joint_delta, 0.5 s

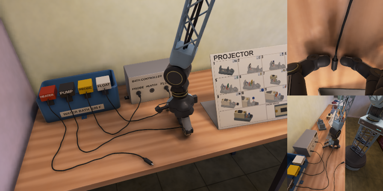R joints 9 48 -1 117 -15 20 56, 595 -119 4, -8 -9 -99, 63 -77 2, 21, tips 0 -23 157, 30 125 157, 0 21 160, -30 124 157. Torso joints 615. Camera 403 504 617, 42 -71 -56, -88 -47 -7

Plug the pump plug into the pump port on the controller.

R498500499502500498501491t500504500i500499500m500495500r500500500
